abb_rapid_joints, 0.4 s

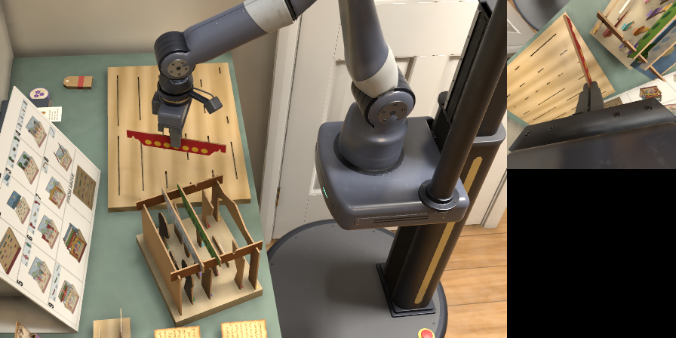R joints -6 29 85 0 66 23, 507 47 199, 1 0 -100, 29 96 0, 2. Torso joints 498. Base. Camera 561 1105 1283, -14 -66 -74, -99 14 6
MoveAbsJ [-5.9,29.2,84.6,-0.1,65.7,23.0], vmax, fine, tool0;
g_MoveTo 1.9;
Set_torso [498.4];
Set_base [0.0,0.0,0.0];

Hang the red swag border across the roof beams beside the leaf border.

MoveAbsJ [-18.2,27.0,84.7,-0.2,68.2,68.2], vmax, fine, tool0;
g_MoveTo 0.1;
Set_base [-0.2,0.2,0.0];
